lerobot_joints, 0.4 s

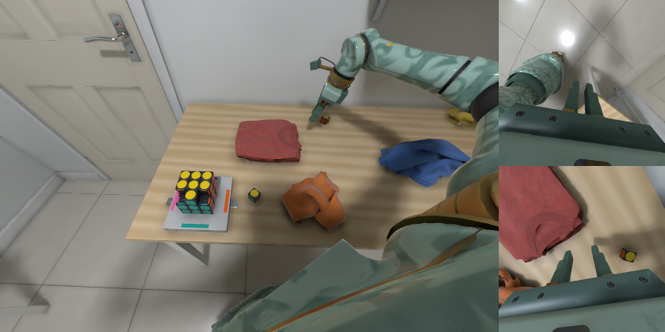R joints 102 80 -86 90 -112 92 -52, 529 -494 94, 20 14 -97, 57 -82 0, 36. L joints 91 75 -52 136 159 -140 22, 373 311 183, -1 0 -100, 100 -8 -1, 12. Torso joints 186. Base. Head -30 52. Camera 203 -37 450, 53 -31 -79, -50 -87 0
{"right_j1.pos": 101.7, "right_j2.pos": 80.4, "right_j3.pos": -86.1, "right_j4.pos": 90.4, "right_j5.pos": -112.0, "right_j6.pos": 91.8, "right_j7.pos": -52.4, "right_grip.pos": 33, "left_j1.pos": 90.8, "left_j2.pos": 75.0, "left_j3.pos": -52.4, "left_j4.pos": 136.0, "left_j5.pos": 158.5, "left_j6.pos": -139.9, "left_j7.pos": 21.6, "left_grip.pos": 11, "t1.pos": 185.6, "forward.pos": 0.0, "left.pos": 0.0, "turn_left.pos": 0.0, "pan.pos": -29.9, "tilt.pos": 52.1}

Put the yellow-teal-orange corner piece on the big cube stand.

{"right_j1.pos": 103.6, "right_j2.pos": 76.8, "right_j3.pos": -91.2, "right_j4.pos": 70.2, "right_j5.pos": -110.3, "right_j6.pos": 87.1, "right_j7.pos": -44.4, "right_grip.pos": 33, "left_j1.pos": 90.9, "left_j2.pos": 74.9, "left_j3.pos": -52.4, "left_j4.pos": 136.0, "left_j5.pos": 158.7, "left_j6.pos": -140.1, "left_j7.pos": 21.6, "left_grip.pos": 11, "t1.pos": 185.1, "forward.pos": -0.1, "left.pos": 0.0, "turn_left.pos": 0.0, "pan.pos": -29.9, "tilt.pos": 52.1}
